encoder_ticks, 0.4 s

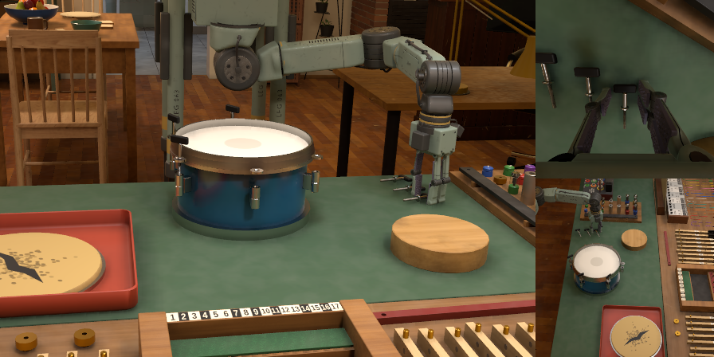R joints -85 99 90 92 -99 -89 59, 654 344 18, 0 0 -100, 91 41 0, 43. Torso joints 607. Base. Camera 2031 -313 554, -92 21 -33, 20 98 4
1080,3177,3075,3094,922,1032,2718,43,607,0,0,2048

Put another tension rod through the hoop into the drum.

1081,3183,3067,3094,915,1024,2717,32,607,0,0,2048
